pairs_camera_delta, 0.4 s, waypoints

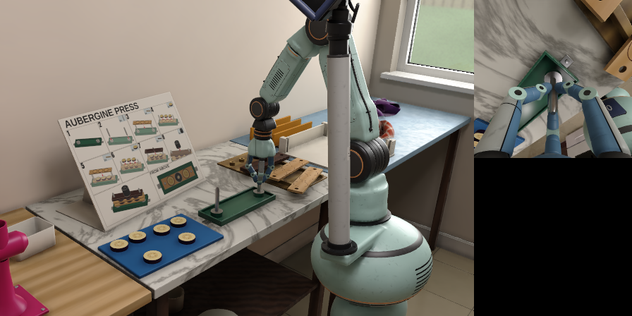R 76 72 1677, -5 93 35, 87 22 -45, 7, tips 0 -11 146, 10 6 145, -10 5 146. Base. Camera 721, 5 -93 -36

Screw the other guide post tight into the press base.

position x=+0 y=-1 z=+0 rotation rx=+0.2 ry=+2.1 rz=+0.5 grip=-7 thumb thumb_x=+0 thumb_y=+7 thumb_z=-4 index index_x=-9 index_y=-4 index_z=-5 middle middle_x=+10 middle_y=-7 middle_z=-6 | base forward=+0 left=+0 turn_left=+0.0
